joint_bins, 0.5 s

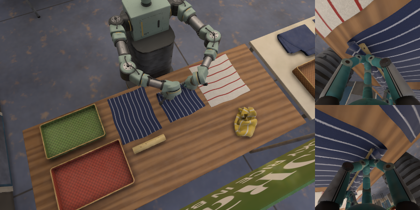R joints 94 14 -98 66 149 -118 -89, 535 -84 62, -30 0 -95, -95 1 30, 0, tips 0 -4 146, 5 9 146, -8 1 140. L joints 92 15 -96 67 -113 120 12, 529 86 60, -30 0 -95, 95 0 -30, 0, tips 0 1 146, 1 -8 145, -9 -4 142. Torso joints 251. Base. Camera 991 -363 1203, -34 16 -93, 41 91 1

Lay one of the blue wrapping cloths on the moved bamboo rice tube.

124 124 128 116 132 123 123 24 128 128 128 128 128 128 128 128 128 126 123 124 115 130 130 119 30 128 128 128 128 128 128 128 128 128 128 128 128 128
